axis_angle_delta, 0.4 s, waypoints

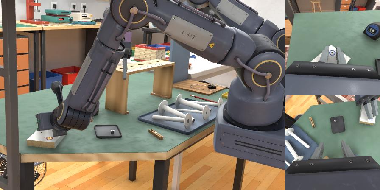R 548 72 158, -34 42 -84, 78 63 0, 50. L 619 324 39, 80 -44 -41, -48 -88 0, 21. Camera -96 1088 422, 45 -85 -26, -87 -48 7

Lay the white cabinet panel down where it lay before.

right position: 0.0 -0.1 0.0; rotation: 1.00 0.01 0.08 0.3
left position: 0.3 -0.2 -0.8; rotation: 0.71 0.58 -0.40 0.8
